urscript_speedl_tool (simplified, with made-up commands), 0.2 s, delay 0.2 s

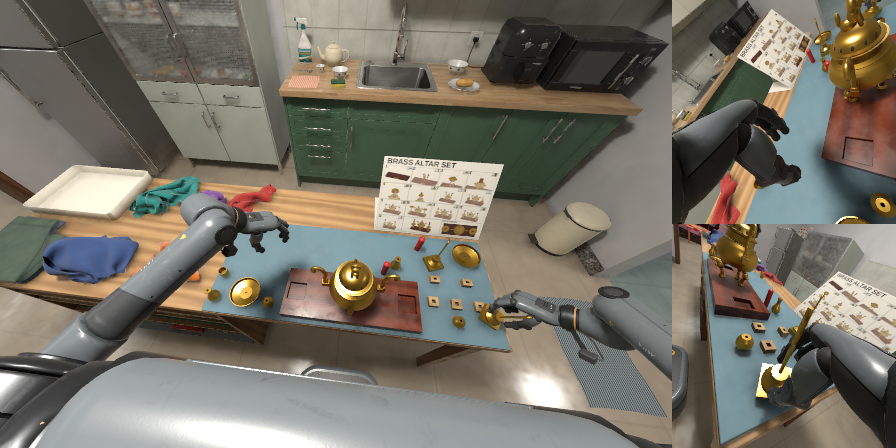R 496 706 190, -30 95 2, -63 -21 75, 26, tips 17 15 124, 26 71 125, 6 44 75, -13 40 67. L -186 557 354, -1 100 0, -79 0 -62, 52, tips 17 -12 123, 27 -81 125, 6 -81 125, -13 -40 66. Base. Camera 772, 0 80 60, 100 0 0

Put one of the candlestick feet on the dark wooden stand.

right: speedl(in_tool([0.000, 0.000, 0.000, 0.00, 0.00, 0.00]), a=5)
right: rq_move(214)
right: set_thumb([0.000, 0.013, 0.000])
right: set_index([-0.001, -0.013, 0.000])
right: set_middle([0.000, 0.000, 0.000])
right: set_ring([0.000, 0.000, 0.000])
left: speedl(in_tool([0.000, 0.000, 0.000, 0.00, 0.00, 0.00]), a=5)
left: rq_move(116)
left: set_thumb([0.000, 0.000, 0.000])
left: set_index([0.000, 0.000, 0.000])
left: set_middle([0.000, 0.000, 0.000])
left: set_ring([0.000, 0.000, 0.000])
set_base([0.000, 0.000, 0.00])
